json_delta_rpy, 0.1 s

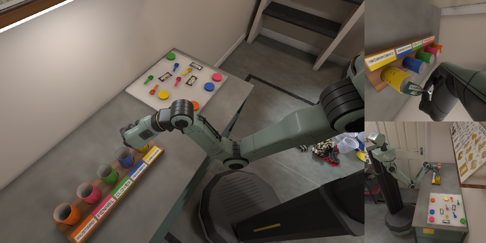R 345 572 180, 76 36 -55, -55 80 -25, 0, tips 22 44 128, 25 63 131, 8 54 76, -13 51 67. Base. Camera -76 526 822, 52 -20 -83, -31 -95 4

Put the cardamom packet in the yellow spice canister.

{"arm": {"position": {"x": -2.0, "y": 3.9, "z": -0.9}}}
